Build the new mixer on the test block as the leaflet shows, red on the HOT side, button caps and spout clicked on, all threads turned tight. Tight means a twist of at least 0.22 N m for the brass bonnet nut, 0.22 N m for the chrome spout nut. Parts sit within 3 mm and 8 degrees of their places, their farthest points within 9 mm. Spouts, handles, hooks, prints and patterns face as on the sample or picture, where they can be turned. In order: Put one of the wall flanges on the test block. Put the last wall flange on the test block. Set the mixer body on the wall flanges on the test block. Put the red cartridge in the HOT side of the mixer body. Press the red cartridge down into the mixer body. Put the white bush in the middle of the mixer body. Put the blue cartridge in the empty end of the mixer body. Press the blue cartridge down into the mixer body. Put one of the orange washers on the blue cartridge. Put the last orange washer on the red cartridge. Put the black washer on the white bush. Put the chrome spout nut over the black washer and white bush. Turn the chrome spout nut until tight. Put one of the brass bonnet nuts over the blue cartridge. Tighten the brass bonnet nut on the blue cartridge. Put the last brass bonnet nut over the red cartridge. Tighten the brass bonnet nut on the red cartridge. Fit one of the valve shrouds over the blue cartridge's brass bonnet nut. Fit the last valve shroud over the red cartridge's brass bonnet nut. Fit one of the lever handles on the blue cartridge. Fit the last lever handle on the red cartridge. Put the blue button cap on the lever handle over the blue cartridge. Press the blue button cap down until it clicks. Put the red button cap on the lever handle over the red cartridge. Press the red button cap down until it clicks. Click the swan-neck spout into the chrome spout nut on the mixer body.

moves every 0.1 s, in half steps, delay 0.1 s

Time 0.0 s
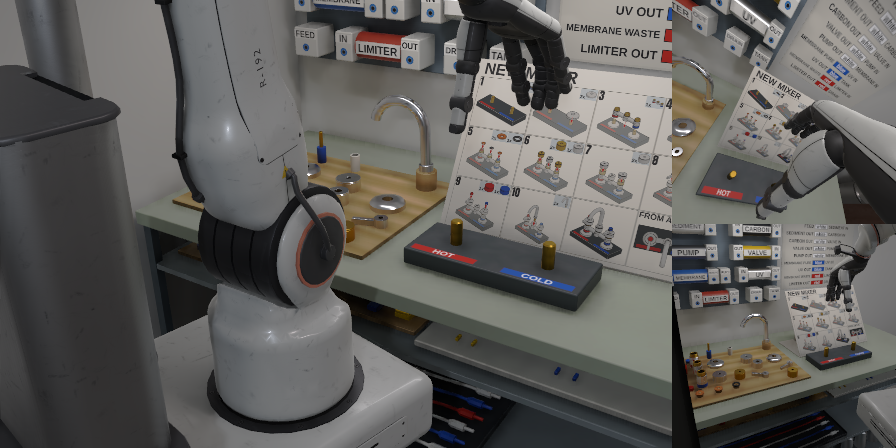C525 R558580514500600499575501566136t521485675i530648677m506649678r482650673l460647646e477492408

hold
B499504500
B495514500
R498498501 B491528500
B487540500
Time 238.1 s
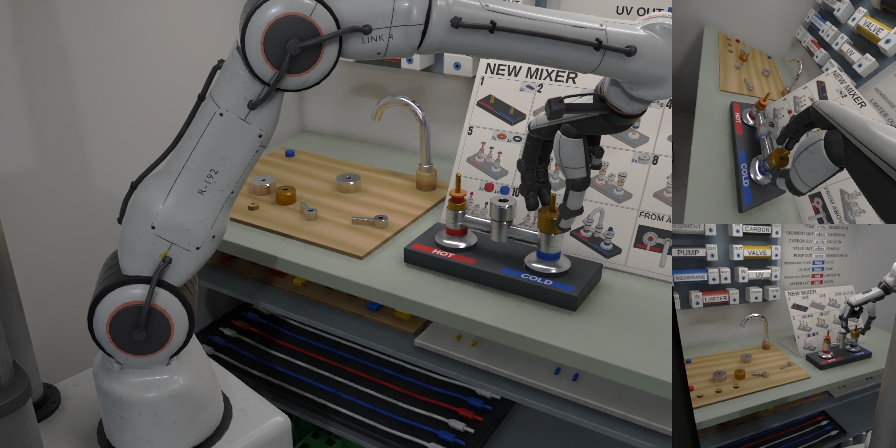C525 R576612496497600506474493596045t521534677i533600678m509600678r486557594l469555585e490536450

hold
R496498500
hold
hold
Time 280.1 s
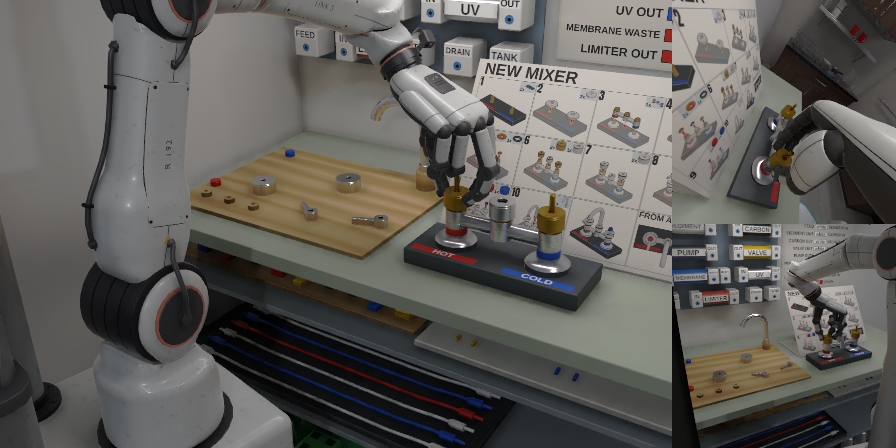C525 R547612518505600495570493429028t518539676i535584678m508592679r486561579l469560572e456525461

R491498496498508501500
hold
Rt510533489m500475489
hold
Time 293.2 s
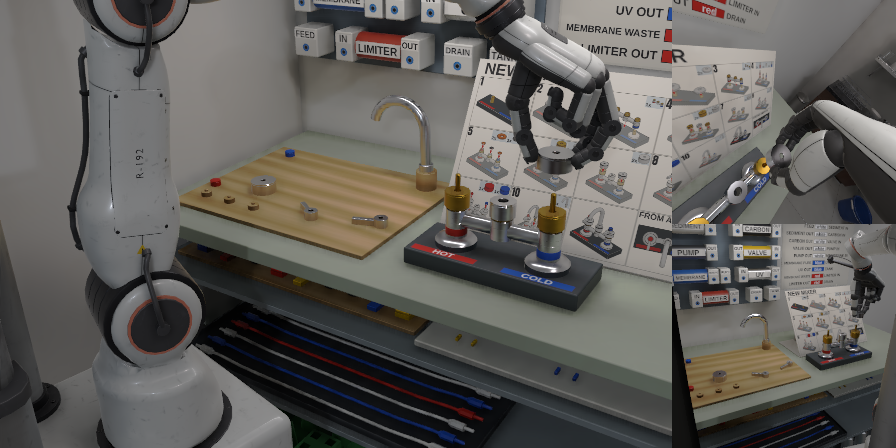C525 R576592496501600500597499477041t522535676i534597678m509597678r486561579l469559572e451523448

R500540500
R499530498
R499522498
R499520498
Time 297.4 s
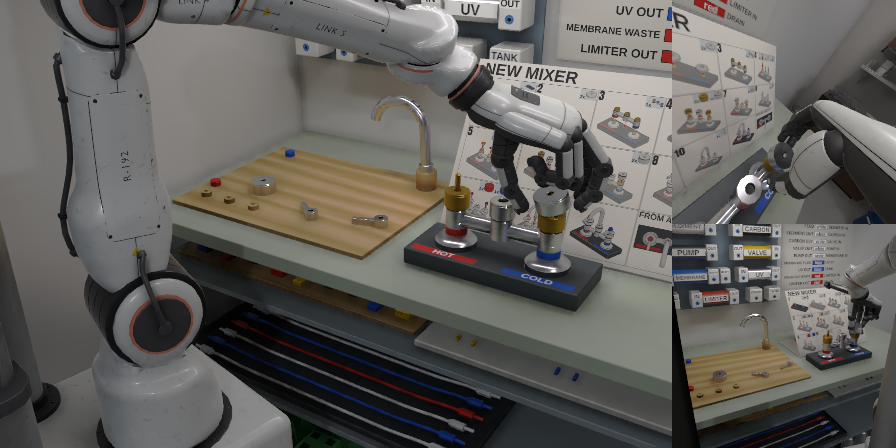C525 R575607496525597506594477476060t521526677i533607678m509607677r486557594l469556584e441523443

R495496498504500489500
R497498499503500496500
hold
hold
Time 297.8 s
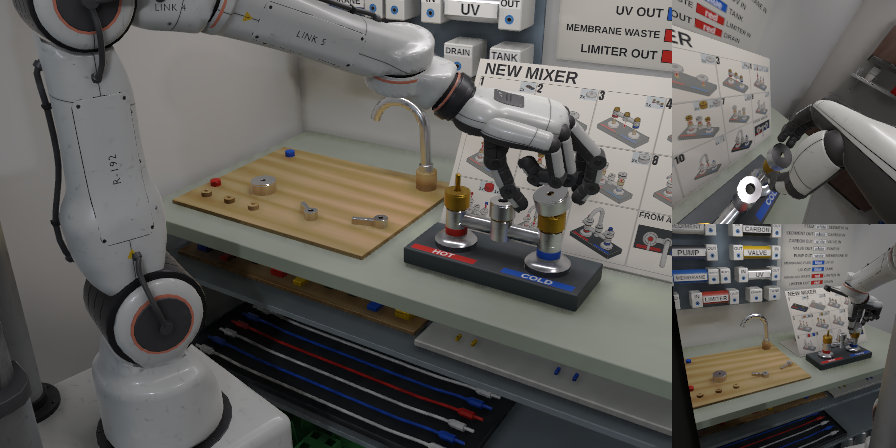C525 R574605496532594509593471476060t521526677i533607678m509607677r486557594l469556584e439523441

hold
hold
R501500497t500503500i500498501m500498501
R501500497499500498500t500506500i500496501m500496501
Ri500495500m500495500
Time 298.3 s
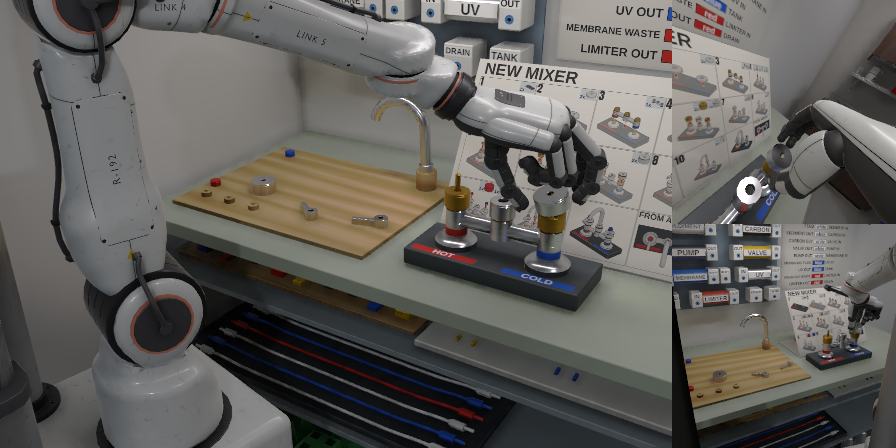C525 R575606496532594509592471476056t521528677i533606678m509605678r486557594l469556584e439523441

Rt500505500i500494500m500494500
Rt500504500i500494500m500494500
Rt500504500i500495500m500495500
Rt500505500i500494500m500494500
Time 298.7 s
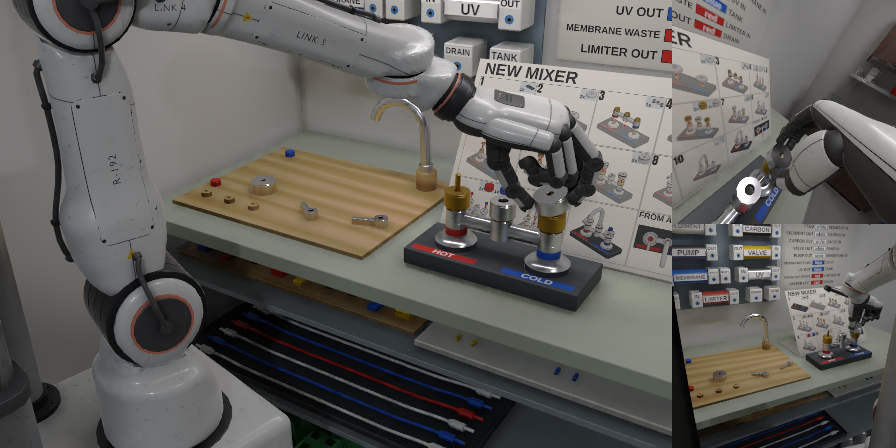C525 R575606496532594508592470476044t522533677i533599679m509598678r486557594l469556584e439523441

Rt500504499i500497499m500498499r500500499
Rt500511498i500495499m500495498r500500496l501500497
Rt501518496i499492498m500493497l501501496
Rt501519495i499491498m500492497r500500496
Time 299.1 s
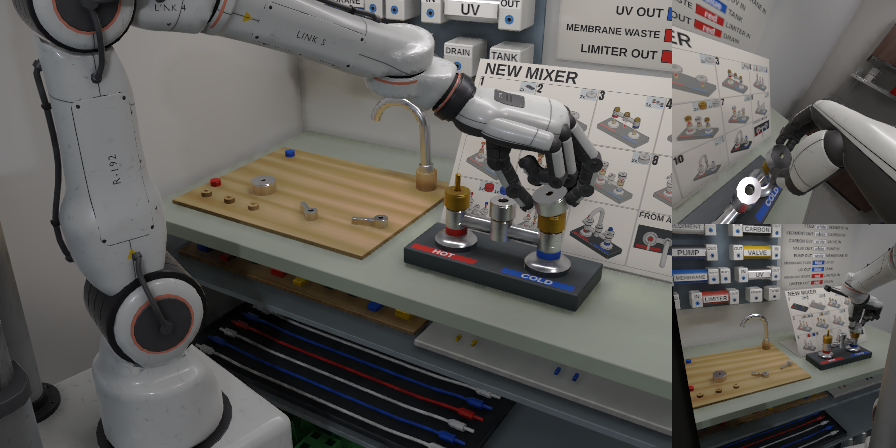C525 R575606496532594508592470476041t521535677i534597678m509597678r486557591l470556582e439523441

Rt501520495i499489498m500490497r500500496l501501496
Rr500500496
Rr500500496l501501497
Rr500501496l500501497
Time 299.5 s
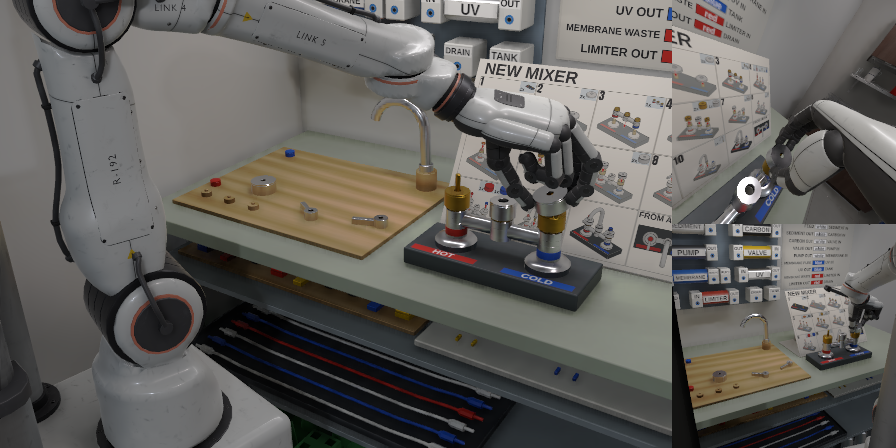C525 R575606496532594508592470476040t521535676i534597678m509597678r486557586l470557578e439523441

R502494499498500505500
R504490500496502511500t502519496r499501496l500501497
R509492500494502519500
R510496502491500527500r499501497l500501497
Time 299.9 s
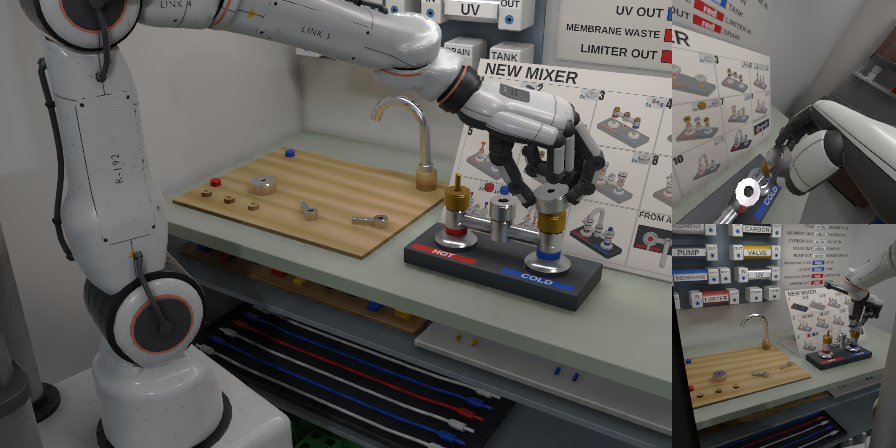C525 R575605495525597506594477475040t522535677i534597678m509597678r486558582l470559574e442523443

R511496504488498530500
R511496504490500530500r500502498
R506498504493500521500
R503498501496498511500
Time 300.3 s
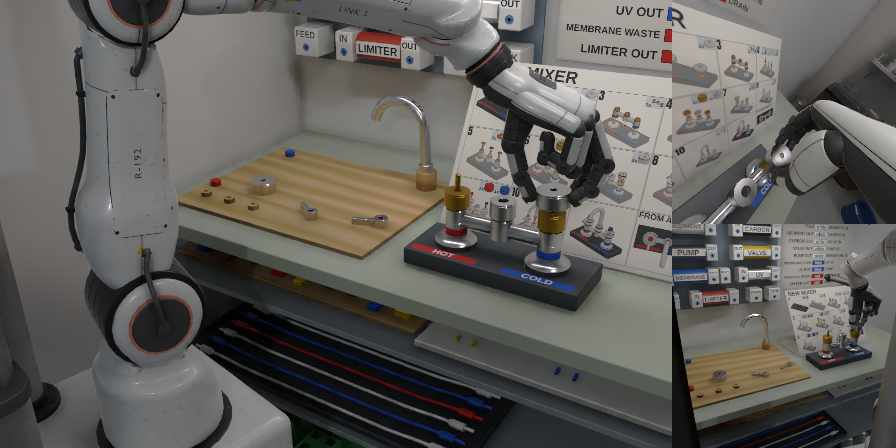C525 R576605496504600499597496476040t522535677i534597678m509596678r486560580l469559572e452523449

R501498497498500505500
hold
hold
hold
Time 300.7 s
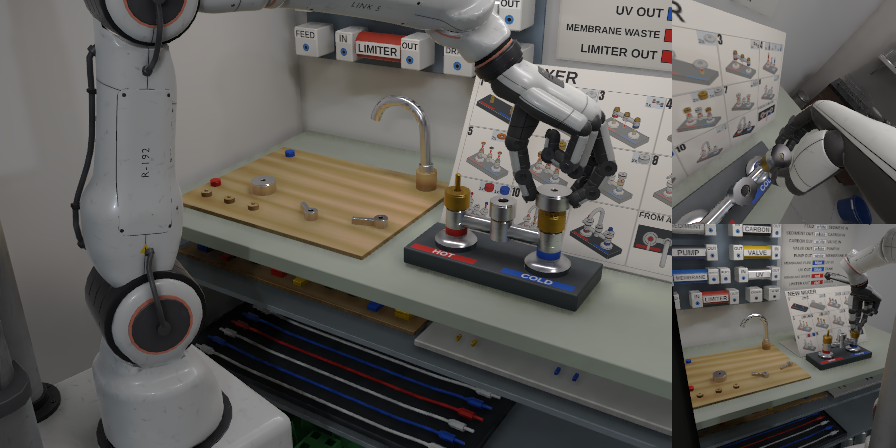C525 R576604496502600498597498476040t522535677i534597678m509596678r486560580l469559572e453524450

hold
R499502498
R499504498502498499500
R499506498
R499506498
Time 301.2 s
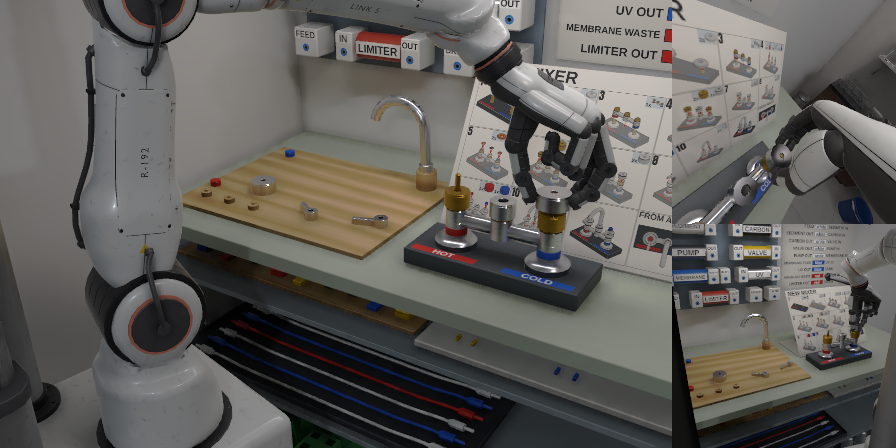C525 R576605496502600499597498477040t522535677i534597678m509596678r486560580l469559572e453523449

R498506501
R499504498
R499502498
hold
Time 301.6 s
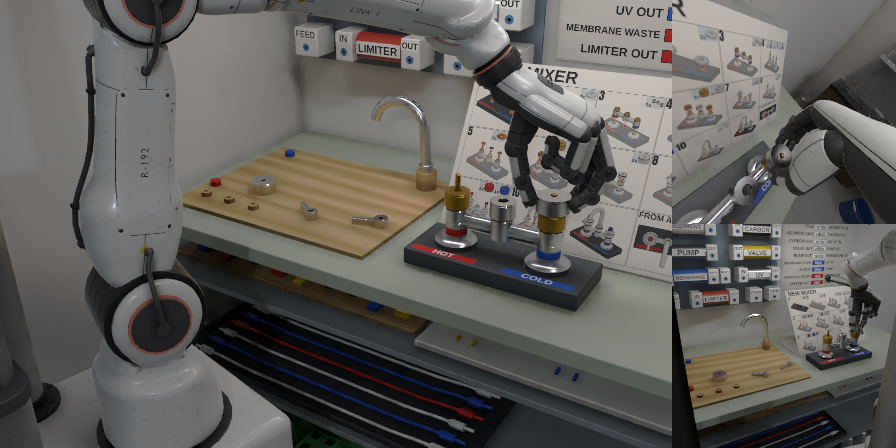C525 R576607496502600499597498477040t522535677i534597678m509596678r486560580l469559572e453524449

hold
hold
R499506498
R499512498
R499516498
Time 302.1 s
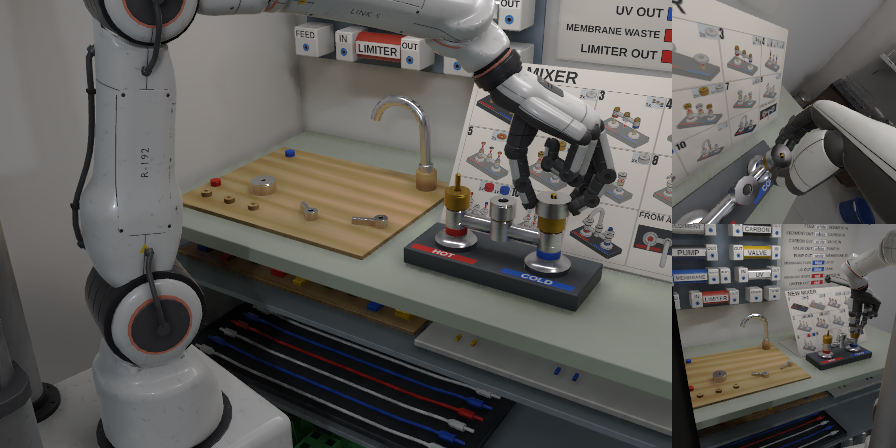C525 R576608496502600499597498477040t522535677i534597678m509596678r486560580l469559572e453524450

R499516498
R497514499
R497510499
R500504500
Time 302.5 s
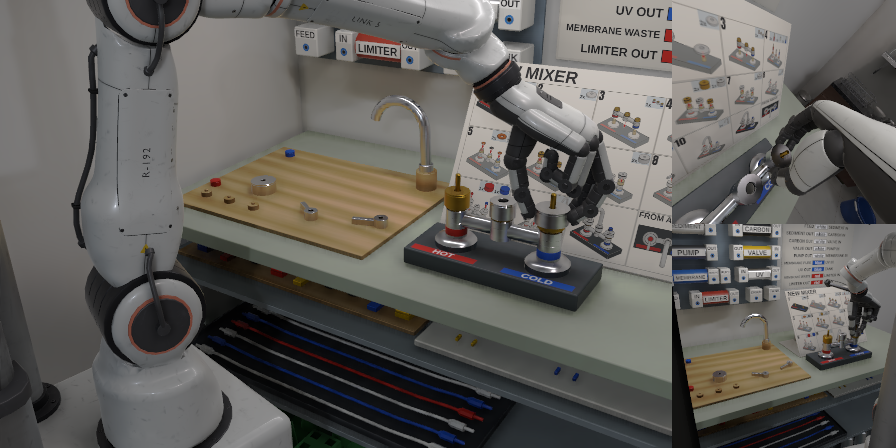C525 R576612496502600499597498477040t522535677i534597678m509596678r486560580l469559572e454524450

hold
hold
R499500498
hold
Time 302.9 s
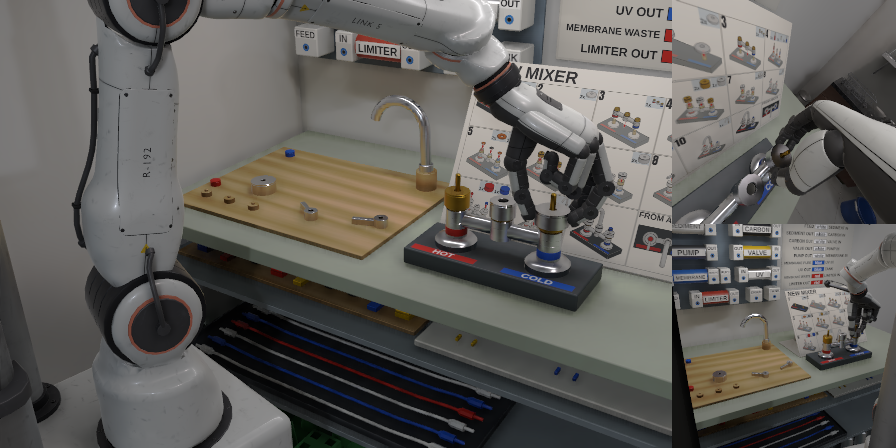C525 R576612496502600499597498477040t522535677i534597678m509596678r486560580l469559572e454524450

hold
Rt502515497i498492498m500493498r500501499
Rt501505499i499497499m500498499r500501500
Rt500499500i500501500m500501500r500499500
Rt499499500r500499500
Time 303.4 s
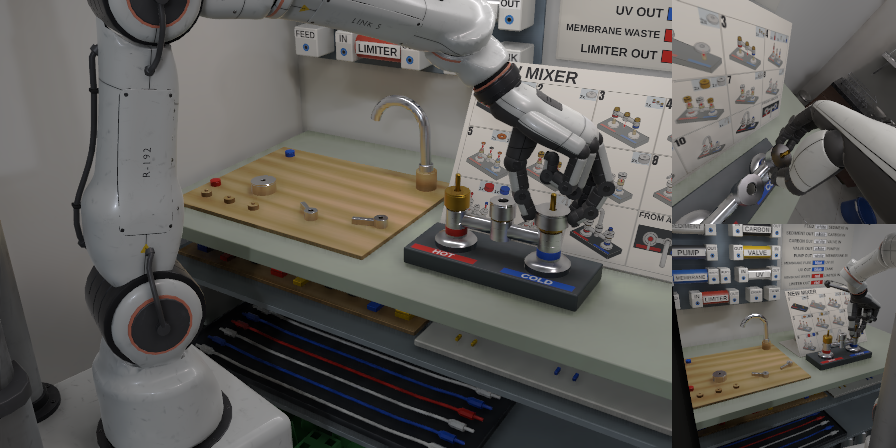C525 R576612496502600499597498477042t522534677i534598678m509597678r486560580l469559572e454524450

Rt499498500i500502500m500502500
R497498499t500498500i500502500m500503500
R497486499t500495500i500507500m500506500r500500502l500499502
R499472498r500499502
R500456500t499498500i500504500r500498508l501497507
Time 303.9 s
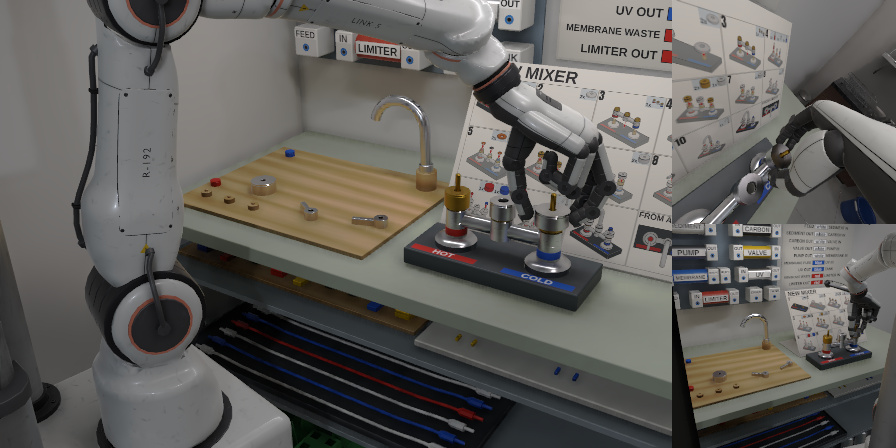C525 R576610496502600499597498477052t522530677i534603679m509602678r486559581l469559573e453524450

R498450501r500499506l501498505
R488454508500498500500t500498500i499502500m500503500r500499504l501497505
R476468519500494500500t500498500r500500503l501498504
R453480537500488500500
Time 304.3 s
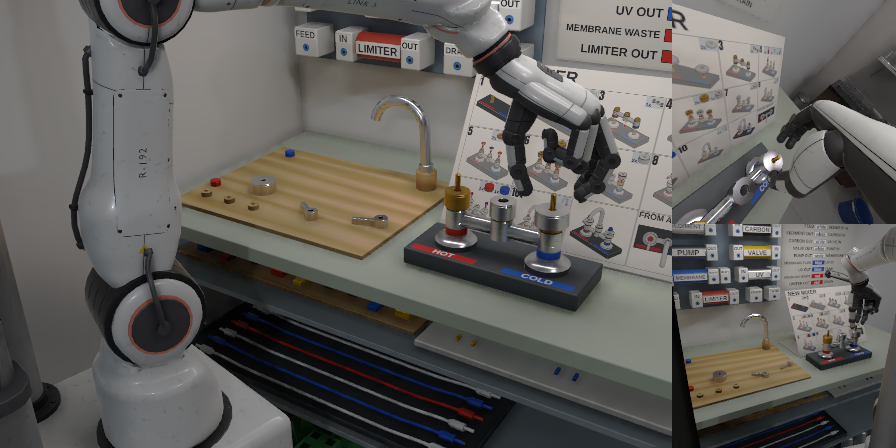C525 R575601497502600499598498478057t521528677i534606679m509605678r486558587l470555579e451523448

R435490553500482500500r500500503
R421494562500480500500r499500503l500500502
R417498566501478502500r499500503l500501502
R416500569501478502500r500500503
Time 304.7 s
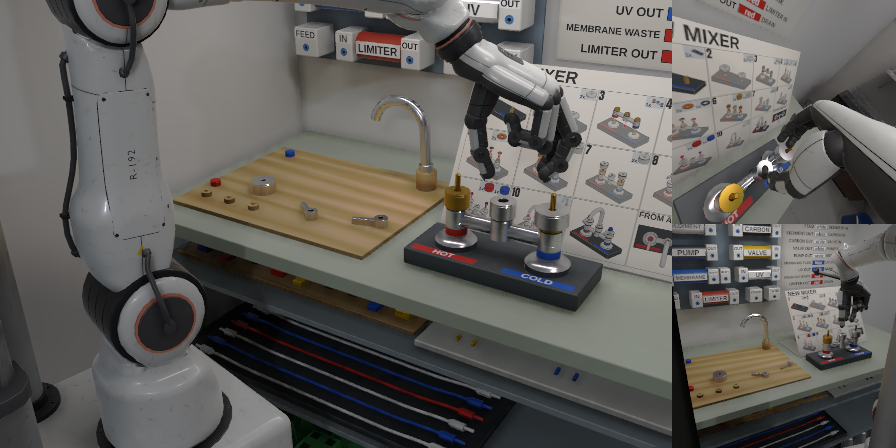C525 R560599509503600499600497491059t521527677i533607679m509607678r486557591l470554583e443523444

R414500570501478502500l500501501
R415500567501478502500
R416500569502476504500
R416500569502476504500
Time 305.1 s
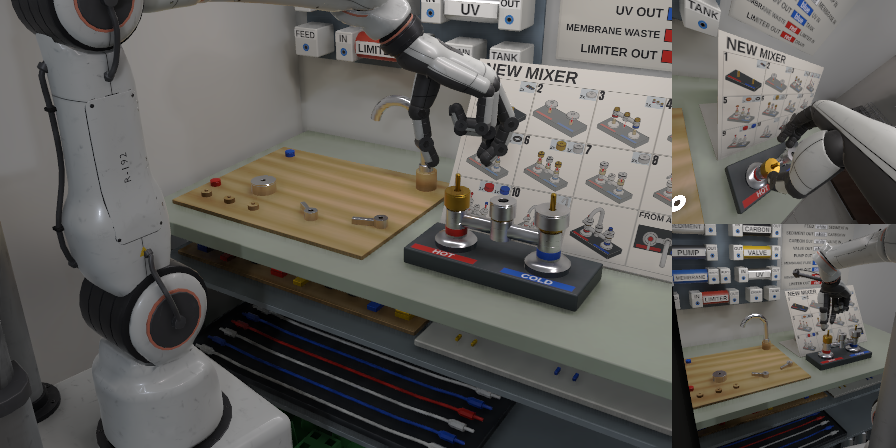C525 R542599525504600499600496508059t521527677i533607679m509607678r486557593l469555584e440523440

R416500569501476502500
R414500570503476501500
R416500569504478503500
R416500569502478504500
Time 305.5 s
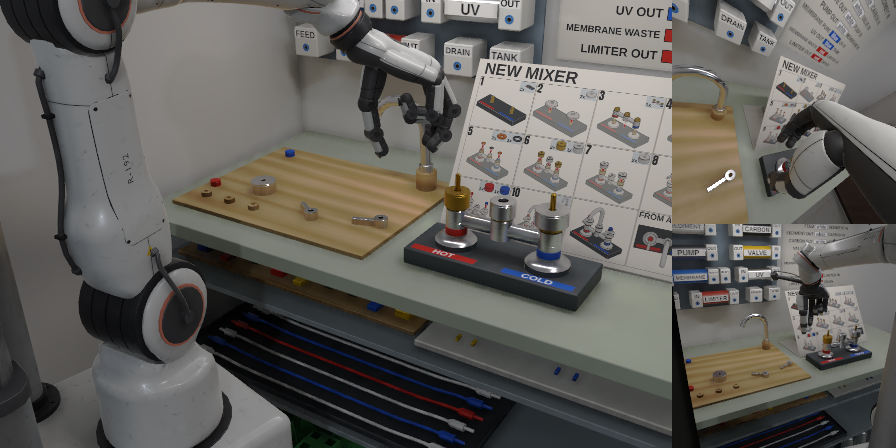C525 R524599540505600499597496526059t521527677i533607679m509607678r486557593l469555584e440523438

R416500569502478504500
R416500569502476504500
R416500569501476502500
R417500571501478502500
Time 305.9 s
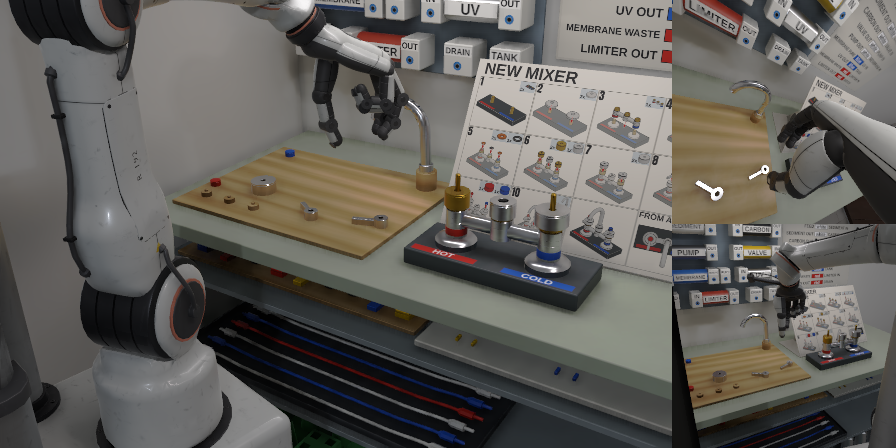C525 R505599555504600500591496542059t521527677i533607679m509607678r486557593l469555584e442523440

R415500572502478504500
R416504569502476504500
R418506568504476503500
R418516568504478503500
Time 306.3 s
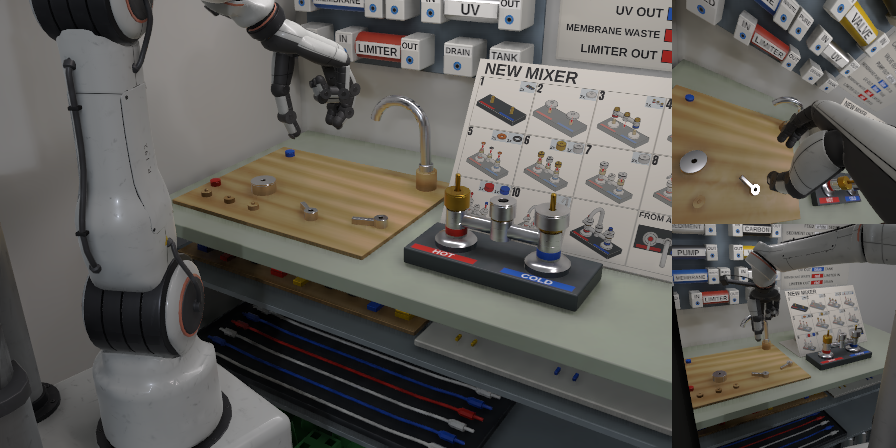C525 R487600571504600500582497556059t521527677i533607679m509607678r486557593l469555584e444523447

R420528564501478502500
R428548561501480502500
R437562554504482503500
R454572538504486503500
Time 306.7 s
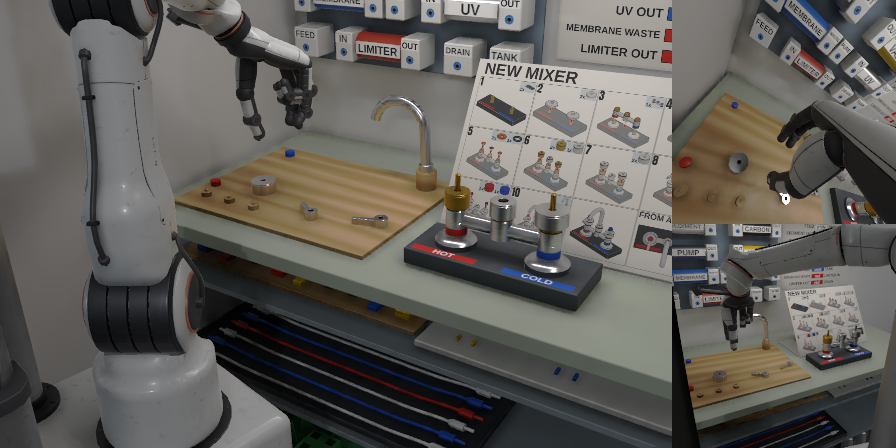C525 R470608585504600500573497568059t521527677i533607679m509607678r486557593l469555584e443524458

R469574522503492501500
R485566510503496501500
R494554505
R500534500
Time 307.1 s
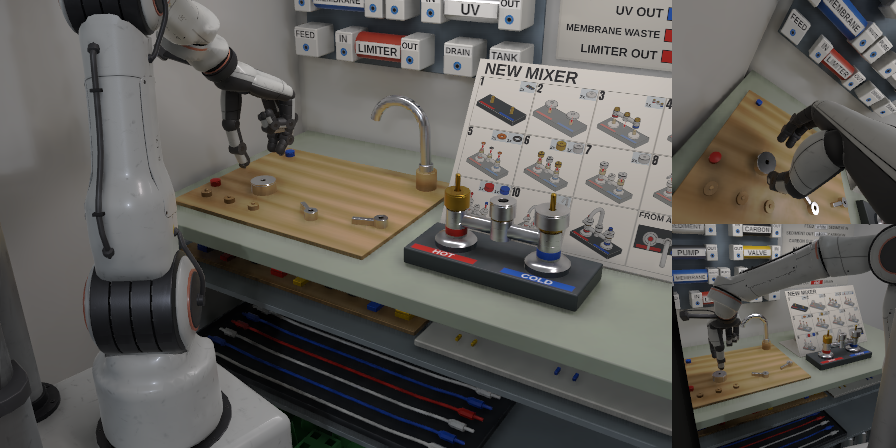C525 R464622590504600501569497573059t521527677i533607679m509607678r486557593l469555584e443525464

R501520497501500502500
R501508497
hold
R500500500
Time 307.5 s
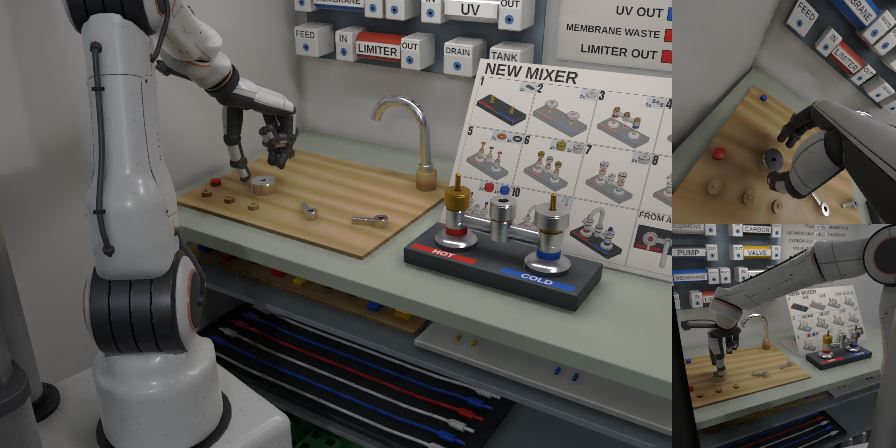C525 R464627590503600501569497573059t521527677i533607679m509607678r486557593l469555584e443525465

hold
hold
R501498497
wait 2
R501498497
R503498496
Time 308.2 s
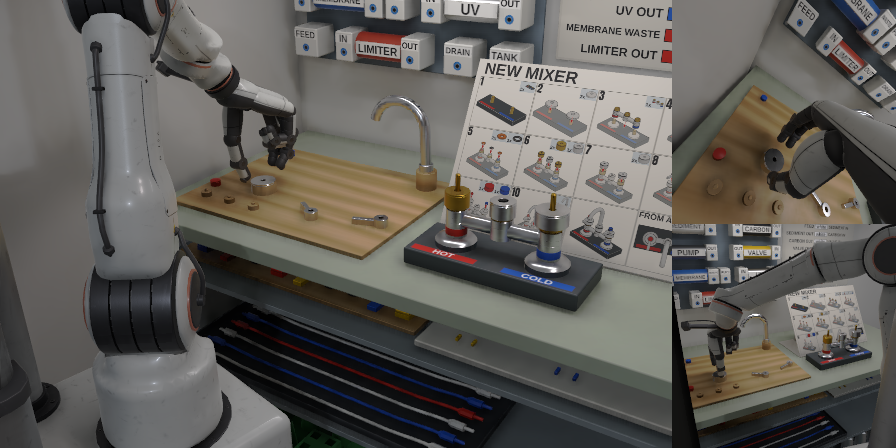C525 R464627590503600502569497573059t521527677i533607679m509607678r486557593l469555584e443525465

hold
hold
hold
R501506497
R501516497
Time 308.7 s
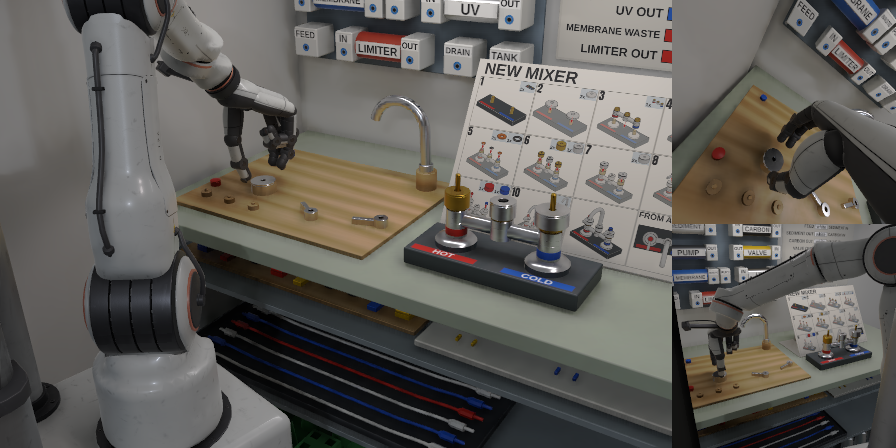C525 R464627590503600502569497573059t521527677i533607679m509607678r486557593l469555584e443525465

R502528499
R502532499
R501524497
R501512497
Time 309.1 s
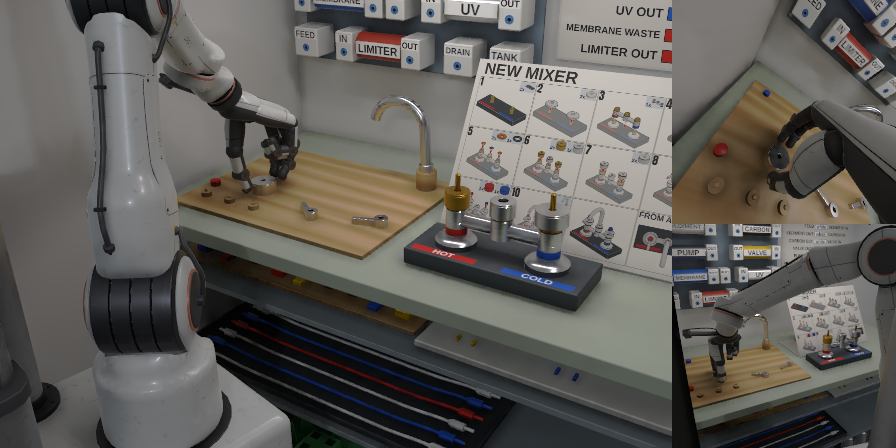C525 R465634590503600501569497573059t521527677i533607679m509607678r486557593l469555584e443526468

R499504498
hold
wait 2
Rt500506500i500494500m500495500
hold
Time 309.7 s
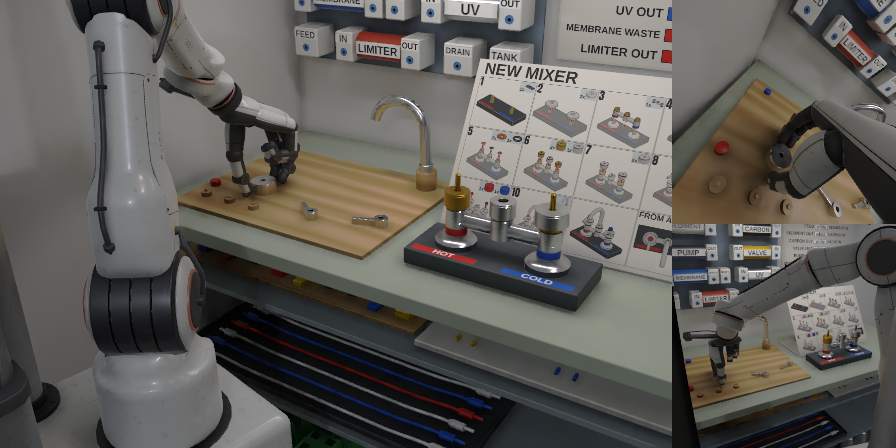C525 R464634590503600501569497573059t521527677i533607679m509607678r486557593l469555584e443526468

Ri500493500m500495500
Rt500505500i500493500m500495500
Rt500504500i500493500m500495500
Rt500500499i500498500m500495500
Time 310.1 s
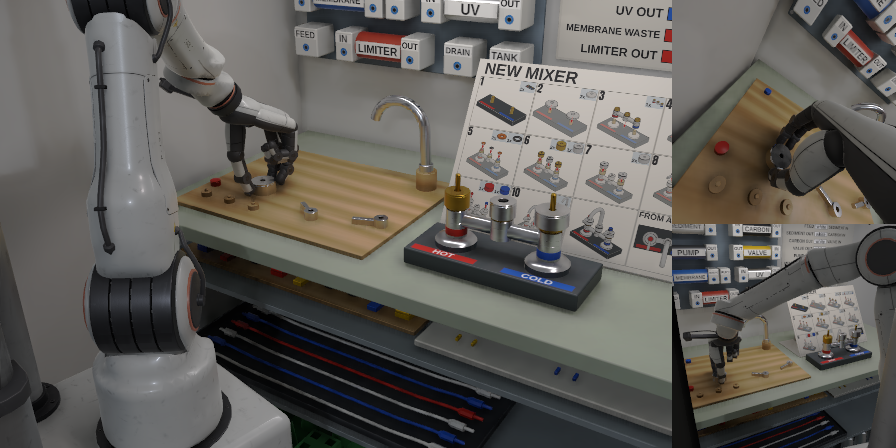C525 R464634590503600502569497573045t521533677i533599679m509600678r486557593l469555584e443526468

Rt500499500i500499499m500494500
Rt500506499i500495499m500498499
Rt501515497i500492498m500497498r500500497l501501497
Rt502522496i499489498m500495498r500500496l501501496
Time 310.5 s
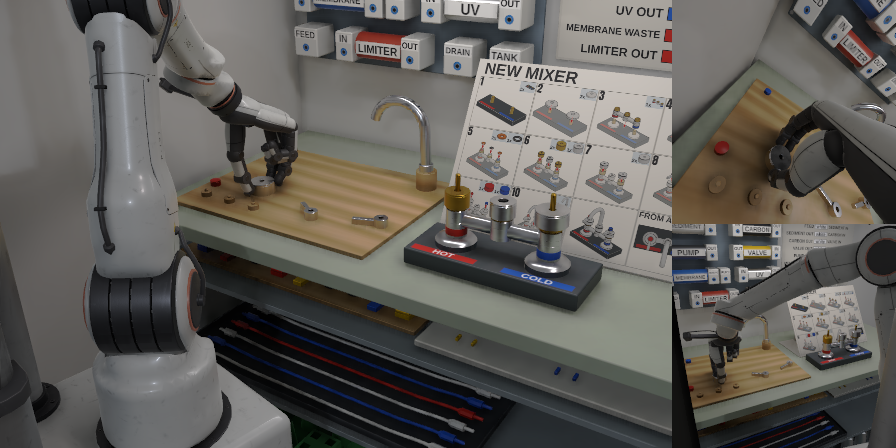C525 R464634590503600502569497573043t521532677i534596678m509596678r486557593l469555584e443526468

Rt502522495i498489497m499492497r500500496
Ri498488497r500500496l501501496
Rr500500496
Rr499500496l501501497
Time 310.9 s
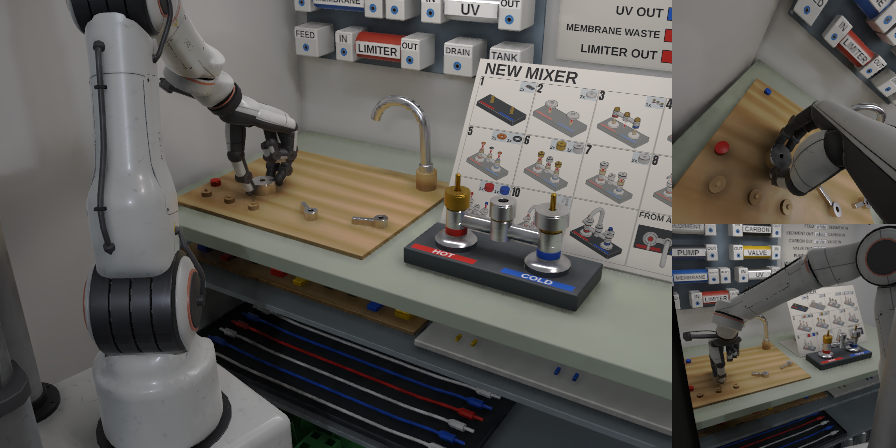C525 R464634590503600502569497573041t521534677i534596678m508596677r486557588l470557579e443526468

Rr499501496l500501497
R501494497
R501482497r500501496l500501497
R501460497
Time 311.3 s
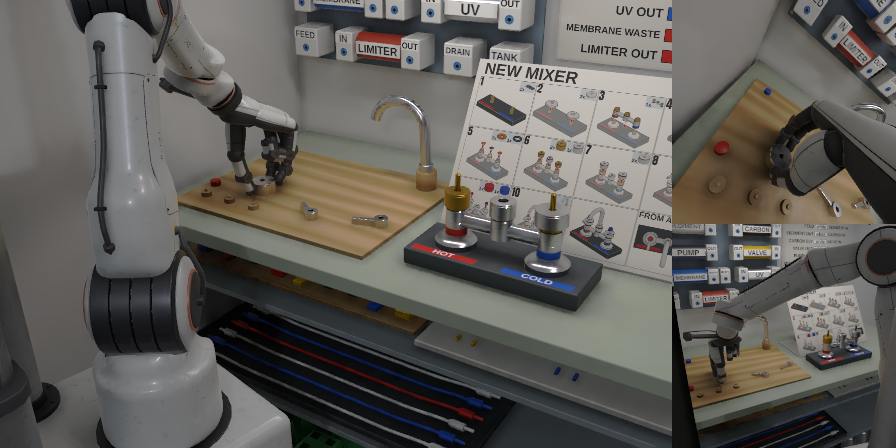C525 R464634590503600501569497573041t521534676i534596678m508596677r486558584l470558576e443526467

R501436497t503520496r500501497l500501497
R504416496
R509402491r500502498
R515396486
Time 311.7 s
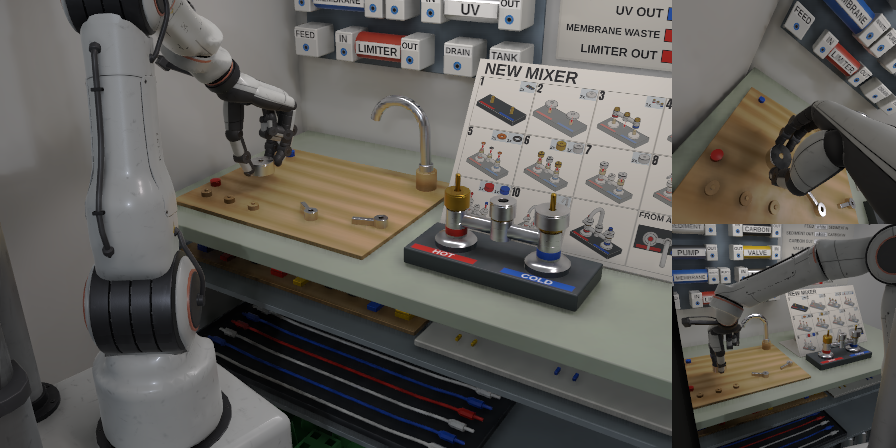C525 R465619589503600502569496573041t521534677i534596678m508596677r486559580l469559573e443524461

R521396480500502500500
R532402470501504502500
R543410461501504502500
R555428450498506501500
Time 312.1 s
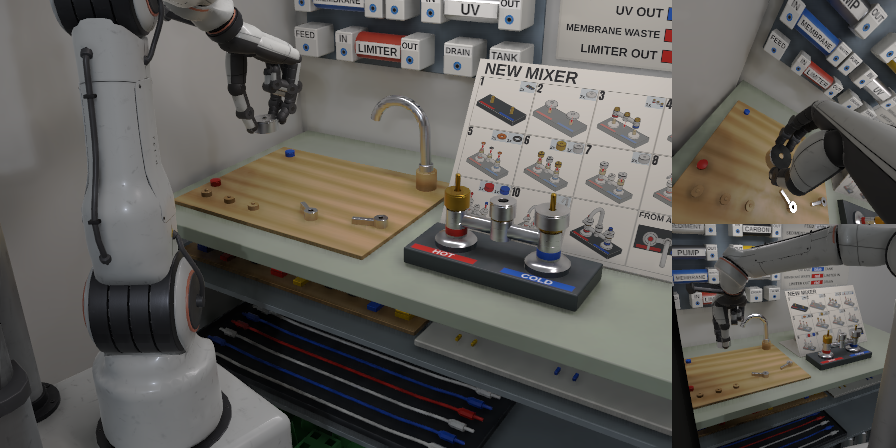C525 R471597584502600503570496571041t521534677i534596678m508596677r486560580l469559572e444523451

R567448442498506501500
R575470436500506500500
R581486428500508500500
R581496428498508501500
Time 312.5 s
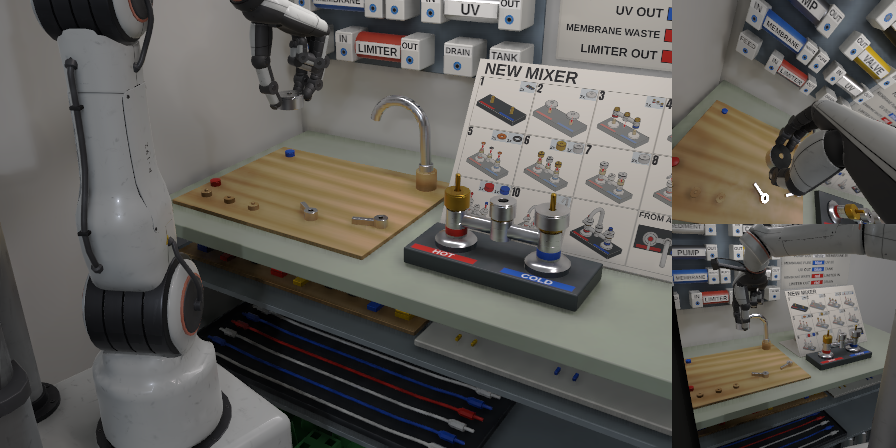C525 R485588572502600503573497568041t521534677i534596678m508596677r486560580l469559572e442523441

R581498428497508499500i498487497m501494498r499501499
R582500428499508498500
R579500429499508498500
R581500428499508498500
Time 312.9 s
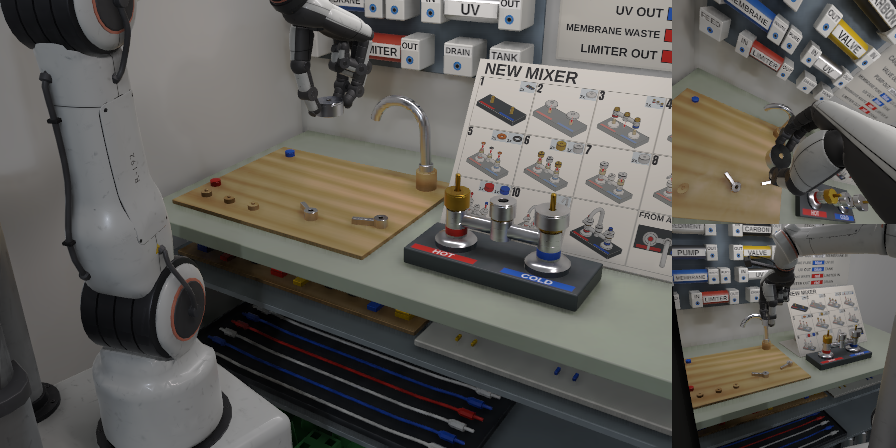C525 R503588556501600503577498564041t521534677i534596678m509596677r486561579l469559572e438523434

R581498428500508500500
R581498428500508500500
R579500429499508498500
R579500429499508498500
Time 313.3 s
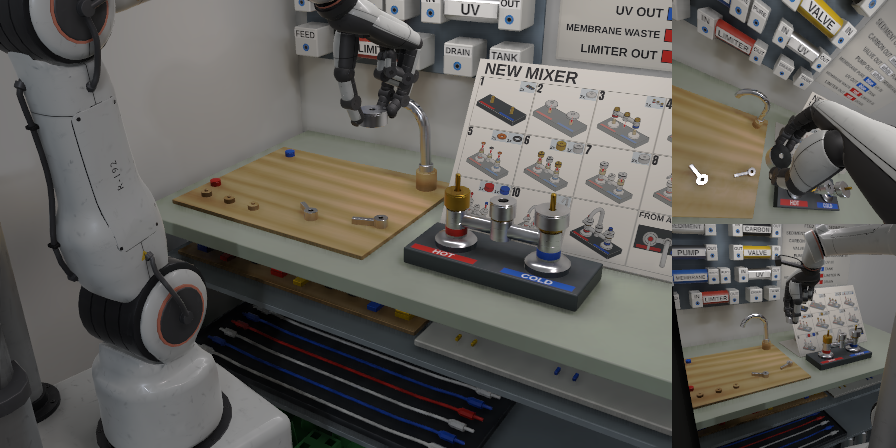C525 R520588541500600503580498559041t521534677i534596678m509596677r486561579l469559572e434524432

R580498431497508499500
R575498436497508499500
R567500442499506498500
R555500450499506498500
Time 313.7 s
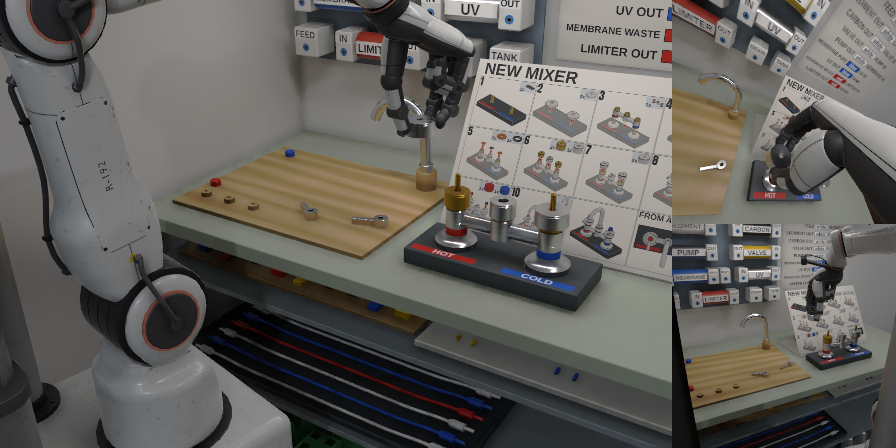C525 R537588526499600503583499555041t521534677i534596678m509596677r486561579l469559572e433524436

R545498460
R530498471499504498500
R518500482
R509500491
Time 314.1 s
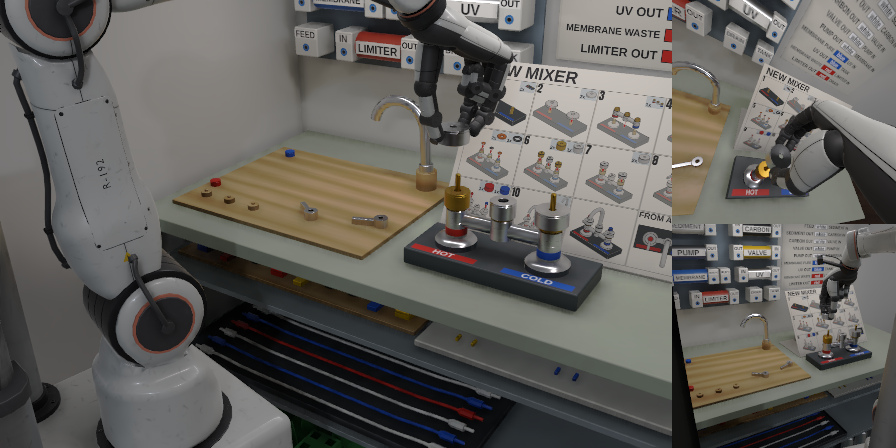C525 R545588518499600503585499553041t521534677i534596678m509596677r486561579l469559572e434523438

R504500496
hold
R501498497
hold
hold
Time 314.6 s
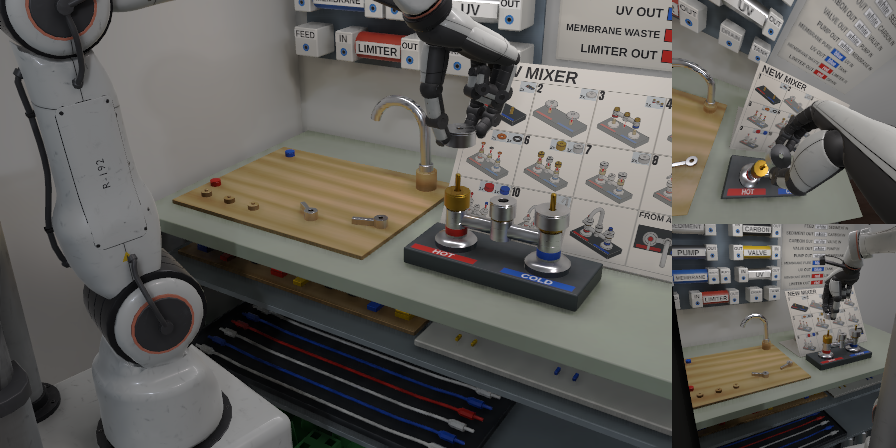C525 R547588517500600503585499552041t521534677i534596678m509596677r486561579l469559572e434523438

hold
Rt504520495i498486496
R498500501
hold
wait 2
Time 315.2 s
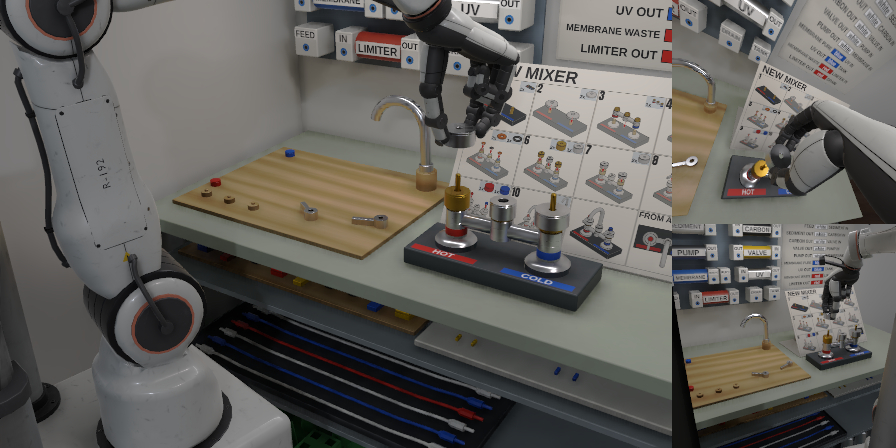C525 R546588518500600503585499553041t522534677i534596678m509596677r486561579l469559572e434523438

R497512499
R497526499
R500542500499500498500
R500552500
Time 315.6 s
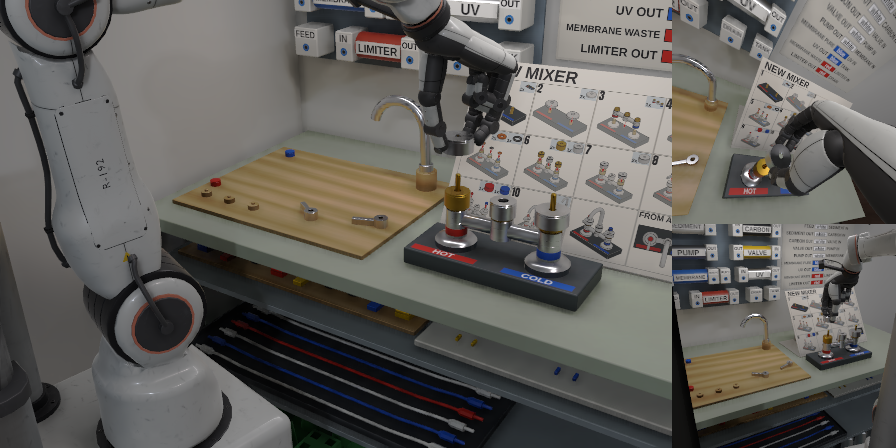C525 R546593518500600502585499553041t522534677i534596678m509596677r486561579l469559572e434523438

R498552501
R499542498
R499528498
R499518498
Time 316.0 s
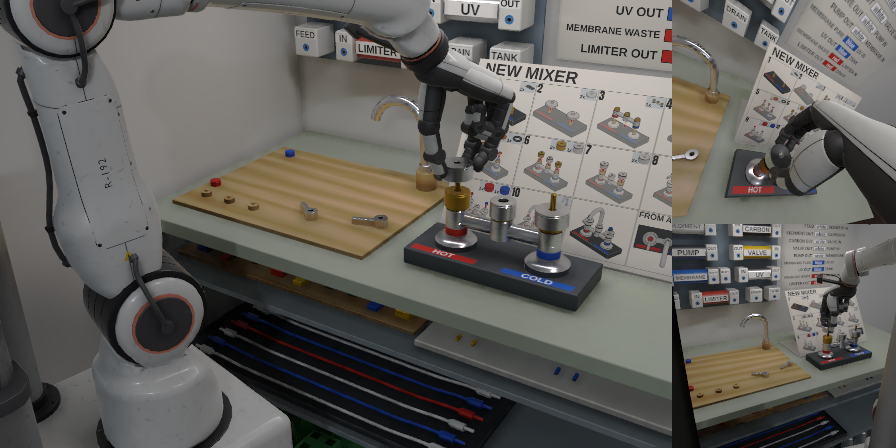C525 R546603518500600502585499553041t522534677i534596678m509596677r486561579l469559572e435523438

R499508498
R499502498
hold
hold
R500502500496500500500
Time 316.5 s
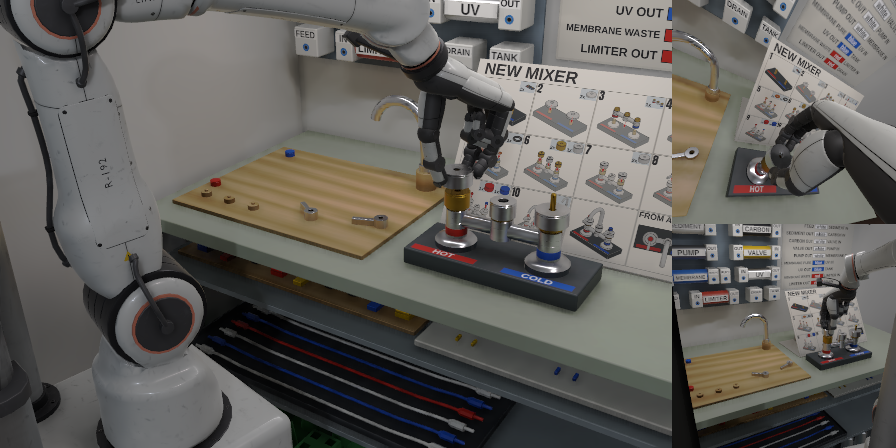C525 R546604518501600502585498553041t522534677i534596678m509596677r486561579l469559572e435523438

R501506502491500500500
R501510502493500499500
R500514500t502520496m500495499
R499522498
